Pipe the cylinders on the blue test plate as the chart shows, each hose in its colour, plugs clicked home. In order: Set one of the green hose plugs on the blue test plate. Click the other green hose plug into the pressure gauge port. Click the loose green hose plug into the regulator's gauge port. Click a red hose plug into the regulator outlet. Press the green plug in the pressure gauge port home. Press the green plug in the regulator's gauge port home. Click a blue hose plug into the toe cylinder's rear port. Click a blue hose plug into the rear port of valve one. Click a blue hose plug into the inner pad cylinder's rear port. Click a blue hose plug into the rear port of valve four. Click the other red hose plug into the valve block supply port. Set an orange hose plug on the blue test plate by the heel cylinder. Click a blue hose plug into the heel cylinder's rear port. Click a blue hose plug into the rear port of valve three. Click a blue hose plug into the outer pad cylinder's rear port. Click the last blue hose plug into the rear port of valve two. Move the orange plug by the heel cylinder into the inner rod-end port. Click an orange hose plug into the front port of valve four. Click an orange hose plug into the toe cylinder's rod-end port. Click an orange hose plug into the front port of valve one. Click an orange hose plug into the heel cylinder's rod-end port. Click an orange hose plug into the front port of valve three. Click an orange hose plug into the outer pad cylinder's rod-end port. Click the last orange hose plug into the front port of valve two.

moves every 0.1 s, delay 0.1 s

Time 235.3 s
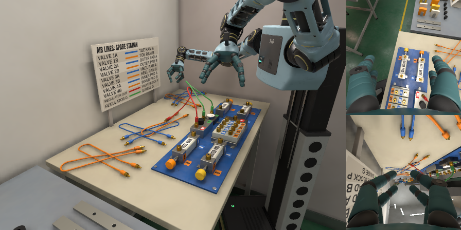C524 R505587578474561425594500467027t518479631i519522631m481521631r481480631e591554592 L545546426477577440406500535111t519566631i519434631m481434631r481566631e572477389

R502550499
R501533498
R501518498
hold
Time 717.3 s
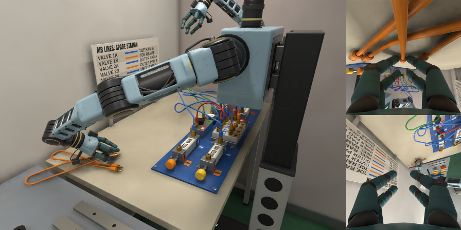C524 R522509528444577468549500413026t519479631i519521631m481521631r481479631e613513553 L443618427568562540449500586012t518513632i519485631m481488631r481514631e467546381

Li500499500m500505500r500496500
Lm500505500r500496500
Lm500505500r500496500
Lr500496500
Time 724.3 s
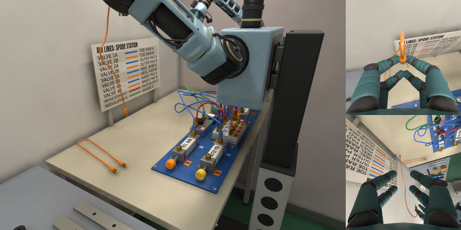C524 R522509529444577468549500413026t519479631i519521631m481521631r481479631e613513553 L459489464445567550567501574008t519511630i519486630m481496631r481506630e482482366

Li501525486
Li501525486
Li501525487
Li501524487
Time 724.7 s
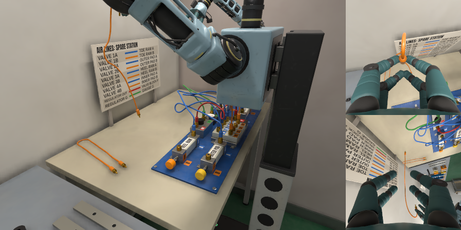C524 R522509529444577468549500413026t519479631i519521631m481521631r481479631e613513553 L459489464445567550567501574008t519511630i519486630m481496631r481506630e482482366

Li502524487
Li502524487
Li502524487
Li502524487
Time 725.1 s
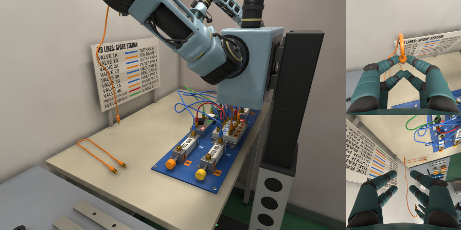C524 R522509529444577468549500413026t519479631i519521631m481521631r481479631e613513553 L459489464445567550567501574008t519511630i519486630m481496631r481506630e482482366

Li502525487
Li502525487
Li502524487
Li502524487
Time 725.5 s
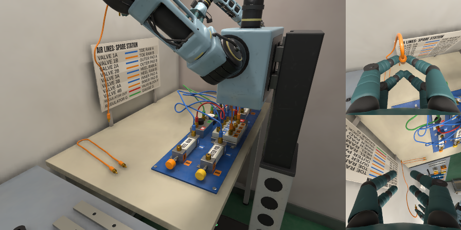C524 R522509529444577468549500413026t519479631i519521631m481521631r481479631e613513553 L459489464445567550567501574008t519511630i519486630m481496631r481506630e482482366

Li502524487
Lt499486494i502525487
Li502525487
Li502525487
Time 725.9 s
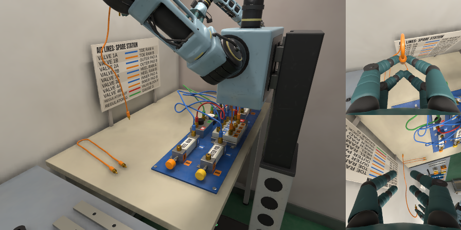C524 R522509529444577468549500413026t519479631i519521631m481521631r481479631e613513553 L459489464445567550567501574008t518511631i519486630m481496631r481506630e482482366

Li502524487 B498499502
Lt501486494i502524487 B488498511
Li502524487 B474495524
L506497495501500501500i502524487 B460492537
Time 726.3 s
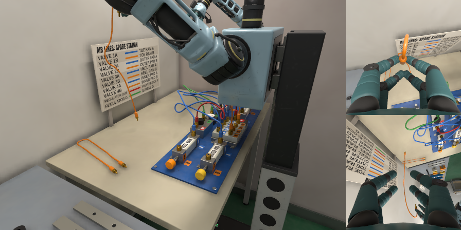C524 R521510527445577467551499414026t519479631i519521631m481521631r481479631e613513552 L459490461444568548565500576008t518511631i519486630m481496630r481506630e485482365

Li502524487 B450490546
Li502524487 B444489551
Li502524487 B444489552
Li502524487 B450490548
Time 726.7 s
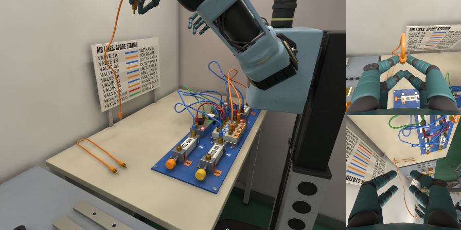C524 R532509510450577460562500422026t519479631i519521631m481521631r481479631e617513550 L480489436437566541554500584008t518511631i519486630m481496631r481506630e513482346

Li502524487 B459492539
Li502524487 B472494526
Li502524487 B487497512
Li502524487
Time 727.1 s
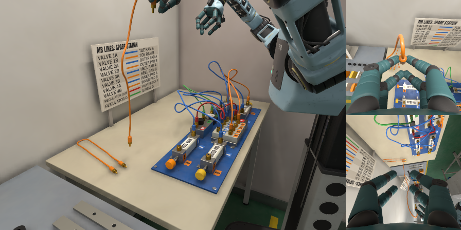C524 R539509500454577455570500429026t519479631i519521631m481521631r481479631e619513548 L495489421433566534546500589008t518511631i519486630m481496631r481506630e540482334

Li502524487
Li502524487
Li502524487
Li502524487
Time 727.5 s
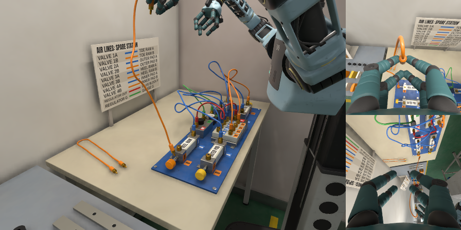C524 R536510501455577455570499429026t519479631i519521631m481521631r481479631e619513548 L492490422434567534546500589008t518511631i519486630m481496631r481506630e541482334

Li502524487
Li502524487
Li502524487
Li502524487
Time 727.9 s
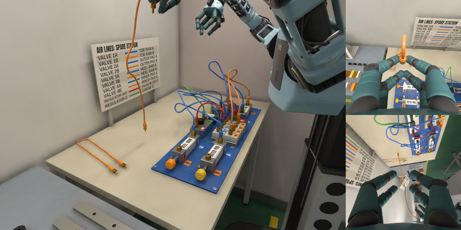C524 R538509501454577455570500429026t519479631i519521631m481521631r481479631e620513548 L494489422433567534546500589008t518511631i519486630m481496631r481506630e541482333

Li502524487
Li502524487
Li502524487
Li502524487
